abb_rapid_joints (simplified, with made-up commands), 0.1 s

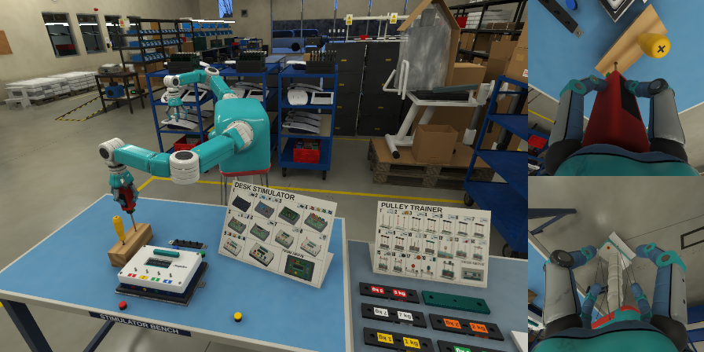R joints 110 93 -93 119 -66 90 45, 360 -359 322, -1 0 -100, -100 -1 1, 72, tips 0 -43 123, 43 0 123, 0 43 123, -43 0 123. L joints 63 72 -50 91 -90 96 103, 485 400 213, 1 -3 -100, 32 95 -3, 35, tips 0 24 121, 24 0 121, 0 -25 122, -24 0 122. Torso joints 553. Base. Camera 82 1439 800, -12 -88 -45, -99 15 -2
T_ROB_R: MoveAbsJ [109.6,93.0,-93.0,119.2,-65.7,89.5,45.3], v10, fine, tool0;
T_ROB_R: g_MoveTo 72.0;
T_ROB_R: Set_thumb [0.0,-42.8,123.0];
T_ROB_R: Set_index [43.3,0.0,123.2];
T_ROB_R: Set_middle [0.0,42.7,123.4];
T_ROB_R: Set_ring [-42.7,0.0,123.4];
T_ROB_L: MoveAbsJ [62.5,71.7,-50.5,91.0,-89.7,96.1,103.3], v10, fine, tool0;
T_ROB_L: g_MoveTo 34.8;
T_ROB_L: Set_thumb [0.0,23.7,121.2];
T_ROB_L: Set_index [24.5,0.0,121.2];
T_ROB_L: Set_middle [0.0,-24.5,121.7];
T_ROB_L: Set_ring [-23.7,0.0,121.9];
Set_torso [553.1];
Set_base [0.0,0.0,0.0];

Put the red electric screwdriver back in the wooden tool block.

T_ROB_R: MoveAbsJ [109.6,93.0,-93.0,119.2,-65.7,89.5,45.4], v10, fine, tool0;
T_ROB_R: g_MoveTo 71.9;
T_ROB_R: Set_thumb [0.0,-42.9,122.5];
T_ROB_R: Set_index [43.0,0.0,122.6];
T_ROB_R: Set_middle [0.0,43.3,123.4];
T_ROB_R: Set_ring [-43.0,0.0,123.3];
T_ROB_L: MoveAbsJ [61.4,71.4,-50.8,91.4,-90.4,94.8,103.4], v60, fine, tool0;
T_ROB_L: g_MoveTo 20.1;
T_ROB_L: Set_thumb [0.0,-6.3,102.2];
T_ROB_L: Set_index [-15.6,3.0,90.5];
T_ROB_L: Set_middle [-2.0,15.5,92.6];
T_ROB_L: Set_ring [18.2,3.0,86.9];
